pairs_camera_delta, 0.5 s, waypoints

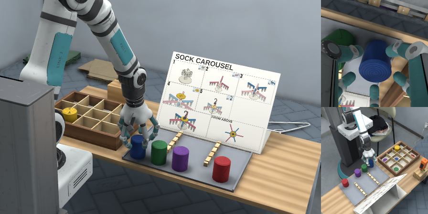R -74 107 1644, 5 81 58, -47 -49 73, 69, tips 0 -42 146, 40 -13 147, 25 34 147, -25 34 147, -41 -13 147. Camera 1257, 6 -89 -46

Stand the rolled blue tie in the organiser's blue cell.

position x=-1 y=+5 z=+2 rotation rx=+0.1 ry=+0.0 rz=+0.0 grip=-6 thumb thumb_x=+0 thumb_y=+4 thumb_z=+0 index index_x=-4 index_y=+2 index_z=+0 middle middle_x=-3 middle_y=-4 middle_z=+0 ring ring_x=+3 ring_y=-4 ring_z=+0 little little_x=+4 little_y=+1 little_z=+0
